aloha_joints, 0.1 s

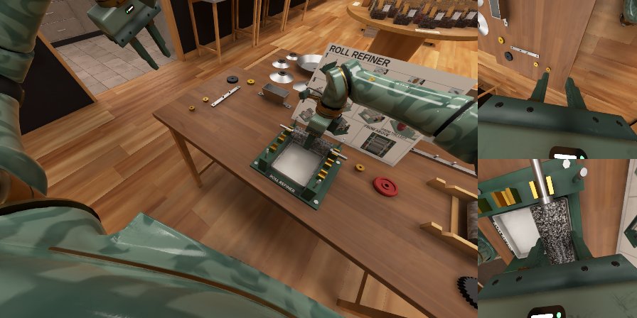R joints 97 9 -99 62 -117 98 -51, 582 -51 909, -1 0 -100, 96 -28 -1, 50. L joints 89 70 -45 113 141 -140 -13, 463 378 1144, 36 0 -93, -90 26 -34, 34. Torso joints 294. Base. Camera 151 29 1318, 53 23 -82, 40 -92 0
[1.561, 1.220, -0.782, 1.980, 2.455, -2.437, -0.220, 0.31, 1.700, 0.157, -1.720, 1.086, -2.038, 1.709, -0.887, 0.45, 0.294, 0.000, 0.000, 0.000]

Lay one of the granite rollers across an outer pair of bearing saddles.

[1.561, 1.219, -0.782, 1.979, 2.455, -2.437, -0.219, 0.31, 1.696, 0.156, -1.721, 1.084, -2.038, 1.706, -0.886, 0.59, 0.294, 0.000, 0.000, 0.000]
